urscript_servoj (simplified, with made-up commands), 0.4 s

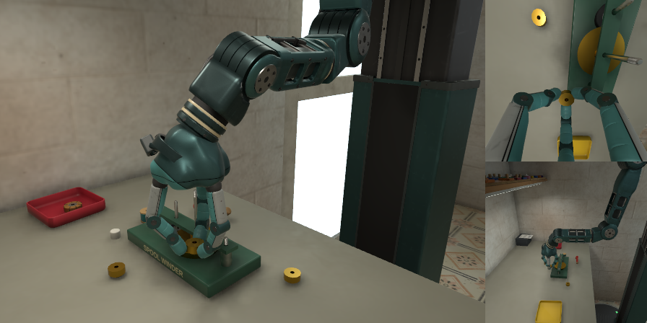R joints -19 4 87 -25 -57 -140, 451 84 86, 0 0 -100, -97 24 -1, 20, tips 0 -18 152, 16 9 152, -15 9 152. Torso joints 834. Base. Camera 628 484 340, -51 -80 -31, -84 54 0
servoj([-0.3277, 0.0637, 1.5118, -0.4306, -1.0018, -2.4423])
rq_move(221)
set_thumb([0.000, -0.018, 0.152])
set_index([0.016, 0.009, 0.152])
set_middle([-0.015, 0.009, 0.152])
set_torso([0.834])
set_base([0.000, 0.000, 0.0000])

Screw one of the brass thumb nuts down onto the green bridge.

servoj([-0.2766, -0.0904, 1.7590, -0.2057, -0.9978, -2.8184])
rq_move(247)
set_thumb([0.000, -0.011, 0.149])
set_index([0.004, 0.003, 0.146])
set_middle([-0.004, 0.003, 0.147])
